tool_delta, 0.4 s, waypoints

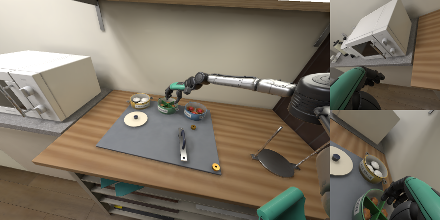R 59 346 574, -14 97 20, -81 -23 54, 38, tips 15 22 124, 21 74 125, 4 76 125, -12 74 121, -28 80 110. L -437 146 116, 0 100 0, 52 0 -85, 96, tips 15 12 123, 21 -106 124, 4 -106 125, -13 -107 122, -28 -104 102. Base. Camera 459, 3 59 81, 100 -5 0

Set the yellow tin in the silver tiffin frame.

R522544509490495511488t500504500i500492500m500492500r500492500l500492500 L500500500500500500500 B500500500
